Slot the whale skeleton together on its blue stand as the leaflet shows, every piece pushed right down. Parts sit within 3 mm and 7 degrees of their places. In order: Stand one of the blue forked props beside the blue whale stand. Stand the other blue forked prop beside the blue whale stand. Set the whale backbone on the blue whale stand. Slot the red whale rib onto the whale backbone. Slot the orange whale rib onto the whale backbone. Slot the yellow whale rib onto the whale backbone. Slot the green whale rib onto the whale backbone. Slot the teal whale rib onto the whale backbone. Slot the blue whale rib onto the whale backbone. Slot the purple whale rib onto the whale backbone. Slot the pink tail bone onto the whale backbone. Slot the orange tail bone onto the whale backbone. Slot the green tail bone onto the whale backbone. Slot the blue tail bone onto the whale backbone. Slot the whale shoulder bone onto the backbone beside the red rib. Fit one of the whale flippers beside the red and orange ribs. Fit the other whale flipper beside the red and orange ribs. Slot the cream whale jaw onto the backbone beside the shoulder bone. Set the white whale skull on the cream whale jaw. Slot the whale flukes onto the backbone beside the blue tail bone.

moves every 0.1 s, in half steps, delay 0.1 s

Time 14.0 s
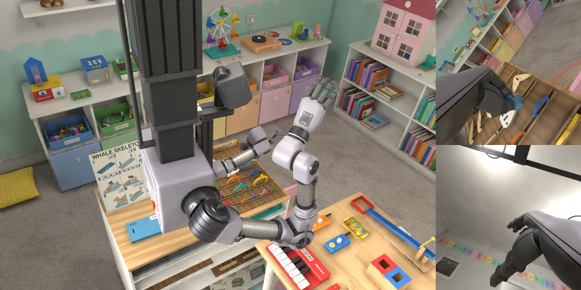C539 R582643488563496578499400496096t515488623i526605624m505606625r484606622l460602603e571746435 L546806602493599488513489402001t515462625i521446626m505446625r488458556l472460551e489783542

L477478474490518503500
L484486484495510504500
hold
L499500498498502501500
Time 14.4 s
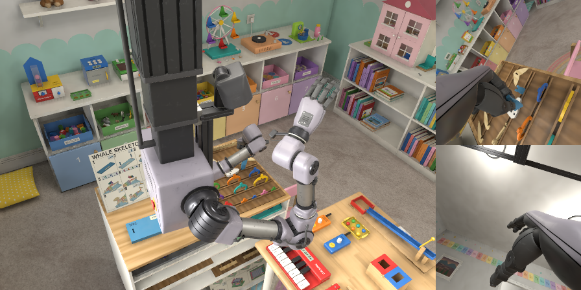C539 R582643488563496578499400496096t515488623i526605624m505606625r484606622l460602603e571746435 L542802596489598484503484401001t515462625i521446626m505446625r488458556l472460551e485785541

hold
hold
hold
L500498500
R500492500e500492500 L500492500e500492500
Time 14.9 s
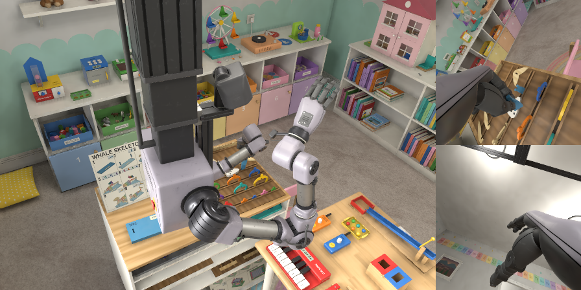C539 R582643488563496578499400496096t515488623i526605624m505606625r484606622l460602603e571746435 L542802596489598483502483401001t515462625i521446626m505446625r488458556l472460551e485785541

R500478500e500478500 L500478500e499478498
R500464500e500464500 L500464500e500464500
R500452500e503452501 L500452500e502458499
R500446500e505446503 L500446500e504456501
